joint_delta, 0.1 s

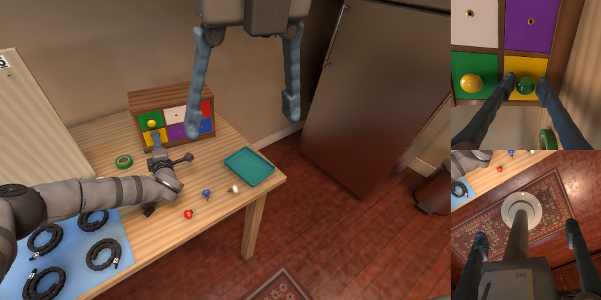R joints 127 33 -81 114 -94 127 -139, 327 -94 1255, 0 0 -100, 5 -100 0, 124. L joints 70 15 -114 73 10 -87 -126, 761 98 870, 98 14 -11, -12 4 -99, 34. Camera 100 -18 1430, 70 -16 -70, -22 -98 0

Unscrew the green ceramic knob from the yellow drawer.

L517493473501525494414500
